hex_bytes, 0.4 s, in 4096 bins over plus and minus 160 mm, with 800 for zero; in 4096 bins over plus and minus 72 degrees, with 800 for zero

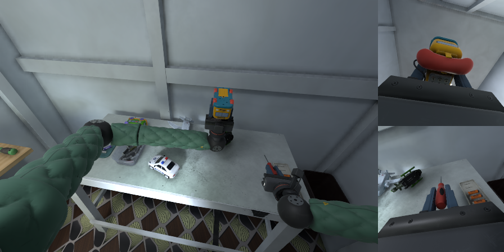R 346 548 382, 18 32 93, 98 0 -19, 22. L 121 292 492, 0 -100 0, -99 0 16, 57. Base. Head 9 39. Camera 689, 0 64 77, 100 0 0

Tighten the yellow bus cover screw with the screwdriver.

BD17C98E48115E77E9FF880080080080080080091A800800800800800
